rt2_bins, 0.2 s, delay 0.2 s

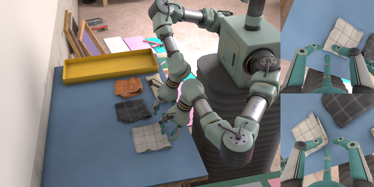R 436 76 86, 37 0 -93, -79 -53 -32, 31, tips 0 -23 147, 20 12 146, -20 12 146. L 424 227 86, 37 1 -93, 82 -48 33, 30, tips 0 23 146, 20 -12 147, -20 -12 147. Base. Camera 609 1028 961, -8 -78 -62, -99 14 -5

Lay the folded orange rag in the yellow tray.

0 129 130 129 130 136 122 140 128 117 128 137 133 128 118 133 128 128 127 129 123 134 129 192 128 129 128 129 128 128 127 128 128 128 128 128
